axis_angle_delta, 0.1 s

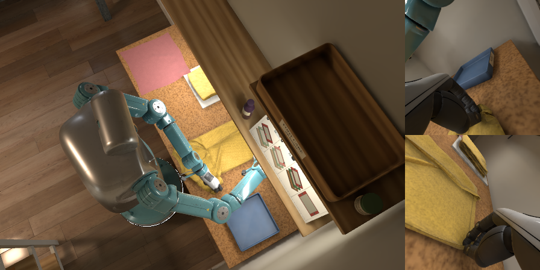R 579 -315 18, 18 -8 -98, 54 84 3, 0, tips 16 46 121, 23 55 125, 4 55 123. L 296 -322 20, 1 -28 -96, -33 91 -27, 0, tips 13 -42 122, 17 -56 125, 4 -54 124. Base. Camera 108 -497 1698, 17 25 -95, 81 -59 -1

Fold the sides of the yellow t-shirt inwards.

right position: 0.9 -0.3 0.2; rotation: -0.39 -0.89 -0.24 2.1; gripper: 0.0; thumb: 0.2 2.0 -0.9; index: -0.3 -1.6 -0.7; middle: 0.0 -0.5 -0.2
left position: 0.0 -0.2 0.3; rotation: -0.93 -0.37 0.00 0.7; thumb: 0.5 -2.1 -1.0; index: 0.3 1.8 -0.8; middle: 0.1 0.6 -0.3
